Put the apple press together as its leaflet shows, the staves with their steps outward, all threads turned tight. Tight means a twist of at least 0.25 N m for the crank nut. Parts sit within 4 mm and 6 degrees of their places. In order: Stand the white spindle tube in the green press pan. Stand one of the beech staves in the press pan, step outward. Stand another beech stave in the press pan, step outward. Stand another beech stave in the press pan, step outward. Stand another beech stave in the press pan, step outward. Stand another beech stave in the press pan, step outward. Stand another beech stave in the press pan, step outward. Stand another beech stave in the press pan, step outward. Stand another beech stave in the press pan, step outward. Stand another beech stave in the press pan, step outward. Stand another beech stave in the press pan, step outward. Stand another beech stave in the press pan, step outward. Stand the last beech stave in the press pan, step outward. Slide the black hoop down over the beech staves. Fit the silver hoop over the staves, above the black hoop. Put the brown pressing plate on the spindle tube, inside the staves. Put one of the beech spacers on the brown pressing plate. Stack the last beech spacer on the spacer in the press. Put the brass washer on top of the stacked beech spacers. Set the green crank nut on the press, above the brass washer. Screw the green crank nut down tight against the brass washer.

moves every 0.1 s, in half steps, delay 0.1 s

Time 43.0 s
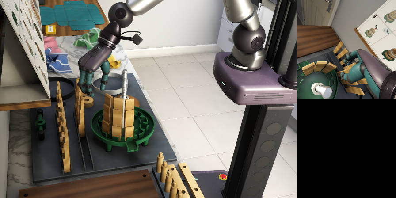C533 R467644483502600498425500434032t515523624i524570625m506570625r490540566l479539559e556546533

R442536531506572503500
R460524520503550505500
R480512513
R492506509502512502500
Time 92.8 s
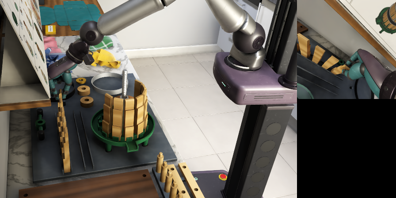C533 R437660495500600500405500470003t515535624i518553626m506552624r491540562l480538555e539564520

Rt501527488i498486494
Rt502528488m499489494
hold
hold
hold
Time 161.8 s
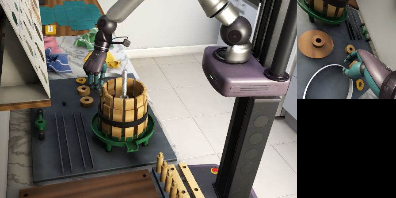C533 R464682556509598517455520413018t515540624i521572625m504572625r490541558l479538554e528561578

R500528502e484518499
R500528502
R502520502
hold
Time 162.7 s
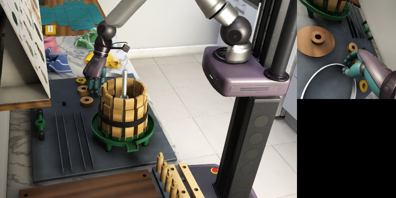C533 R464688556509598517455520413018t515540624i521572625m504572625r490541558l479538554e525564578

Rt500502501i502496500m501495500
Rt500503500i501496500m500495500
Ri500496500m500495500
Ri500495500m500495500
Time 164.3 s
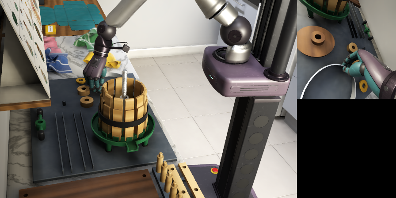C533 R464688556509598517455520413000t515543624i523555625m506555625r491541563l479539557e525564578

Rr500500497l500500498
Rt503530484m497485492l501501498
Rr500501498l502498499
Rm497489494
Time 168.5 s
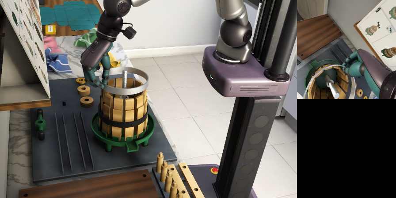C533 R475635478524596515419528449000t515544624i523555624m508557625r490541559l480538554e555545530

R502498502500500498500
hold
hold
hold
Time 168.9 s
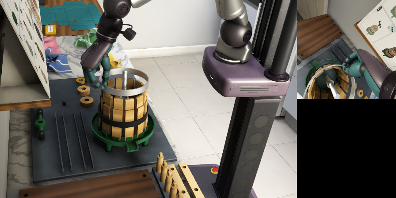C533 R475635478524596515419528449000t515544624i523555624m508557625r490541559l480538554e554546530

hold
hold
R501498504
hold
hold
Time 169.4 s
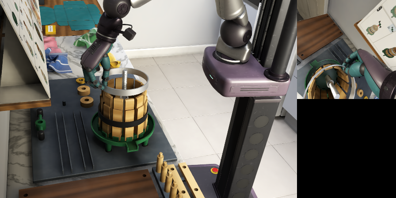C533 R475636478524596515419529449000t515544624i523555624m508557625r490541559l480538554e554546530

hold
R503500505504504501500
R503506505508506503500
R504514503510506504500
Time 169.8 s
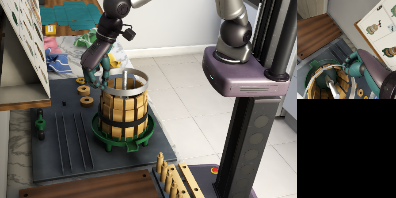C533 R475636478524596516418529450000t515544624i523555624m508557625r490541559l480538554e554546530

R504520503508506503500
R504524503
R504522503
hold
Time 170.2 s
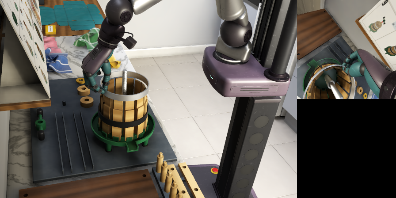C533 R475640478523596518416529453000t515544624i523555624m508557625r490541559l480538554e555547527

R502504502
hold
hold
hold
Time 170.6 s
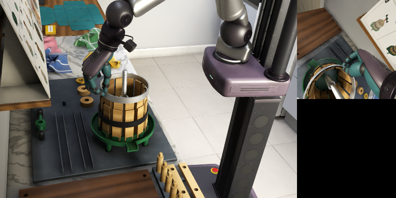C533 R475641478523596519416529454000t515544624i523555624m508557625r490541559l480538554e554547527

Rt497493499i500506500m501507499l499500500
Rt498490499i499507500m502507499
Rt499490499
R501500504t498486500i499506499m501508500
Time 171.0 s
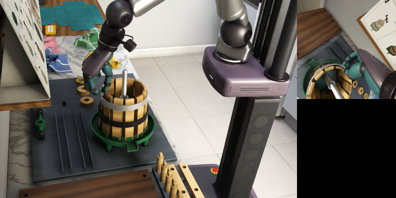C533 R475641478523596519416529454009t513537623i523560624m509562624r490541559l479538554e554547527

Rt498492501i500507500m498507501
Rt498496501i499504501m497504501
R502498502m497501501
Rm497500501
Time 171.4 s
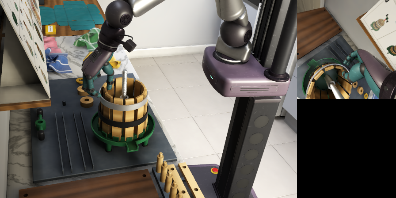C533 R475641479523596519416529454025t511528624i521567625m506569625r490541559l479538554e554547527

hold
hold
R502492502t504495501i502504501m502501500r500499504l500501503
R502484502i502504500
R502470502i502503500
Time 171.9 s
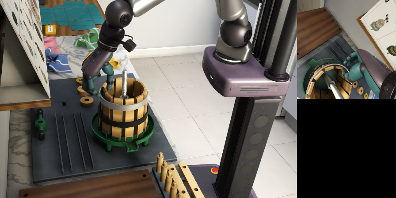C533 R475641479523595519416529454026t512527624i522567625m505569626r490541560l479538555e554547527

R503462505500502502500r500500502l501500502
R502472511492510511500r500500502
R503492519484518522500r500500502
R504508525479526531500r500500502l500501501
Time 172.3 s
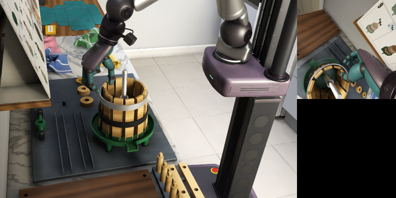C533 R475636479520597516414525456032t515523625i524570625m507570626r490540564l479538558e558544529

R504512525478528533500
R503512521481524529500l500501501
R502508514486516520500
R502504511494508511500
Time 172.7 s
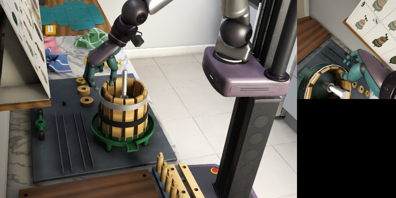C533 R475638482504600502405504468032t515523625i524570625m507570626r490540566l479539559e566541530

R501500506497504506500
hold
hold
hold
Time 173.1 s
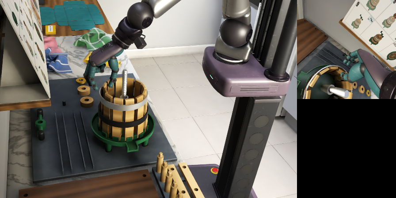C533 R474639483500600500405500470032t515523625i524570625m507570626r490540566l479539560e567541529

R504510503
R503520505
R501528504
R499528504
R499520504
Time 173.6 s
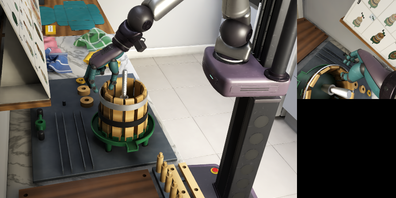C533 R474642483500600500405500470032t515523625i524570625m507570626r490540566l479539560e565542528

R496510501
R494500499
R490498498
R492498499
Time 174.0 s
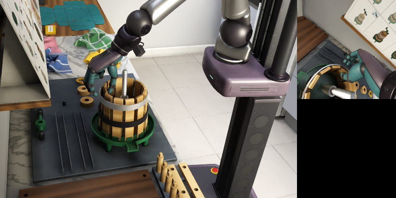C533 R473644483500600500405500470032t515523625i524570625m507570626r490540566l479539560e564543527

R494498501
R496498501
Rt500501499
hold
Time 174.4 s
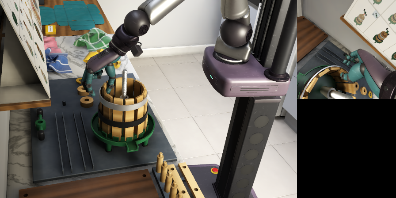C533 R472644482500600500405500470033t515522625i524570625m507570626r490540566l479539560e563543527

hold
Rt500502500
hold
R504498503t500489500i500513500m500512500
R508498503t501484499i500514500m500514499
R510494504
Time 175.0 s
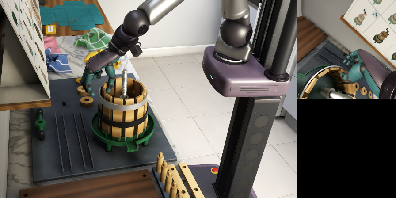C533 R472644482500600500405500470037t515521624i524573626m507573626r490540566l479539560e563543527

R509486506t500495500m500505500
R507472505
R505456505
R509454520500496502500
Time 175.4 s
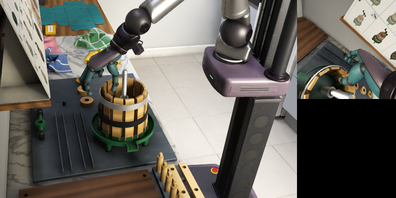C533 R473642483500600500405500470061t515508624i524584625m507585625r490540566l479539560e565542529

R520468550500488500500
R530488586500480500500
R538500612500474500500
R541508620500472500500e514476600
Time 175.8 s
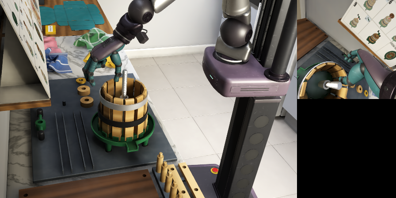C533 R476637492500600500407500463060t515509624i524584625m507585626r490540566l479539560e568537541

R538522610500472500500e507484588
R534534599500472500500e495492578
R530550588500472500500
R527566582500472500500
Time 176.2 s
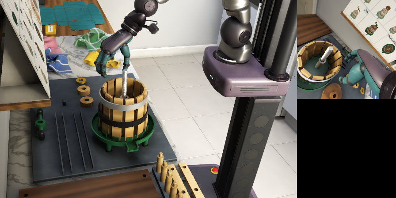C533 R482640508500600500414500450060t515509624i524584625m507585626r490540566l479539560e569535552

R524582575500472500500
R523598569500470500500
R521612566500470500500
R522616564500470500500
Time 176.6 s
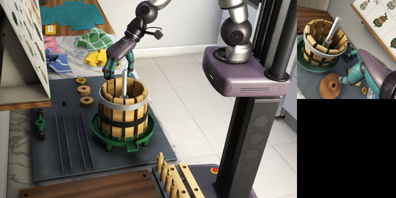C533 R486654521500600500423501436060t515509624i524584625m507585626r490540566l479539560e559538568

R520612560500470500500
R518592550500476502500
R514568535498482502500
R511540520
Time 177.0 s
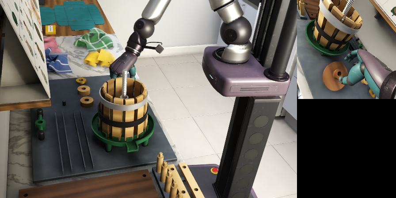C533 R489673532501600501435501424060t515509624i524584625m507585626r490540566l479539560e544552591

R507518509500494500500
hold
hold
hold
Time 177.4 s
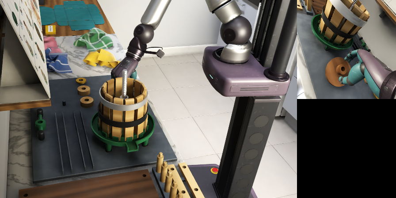C533 R490679534500600500439500421060t515509624i524584625m507585626r490540566l479539560e541557597

hold
hold
R500500500
hold
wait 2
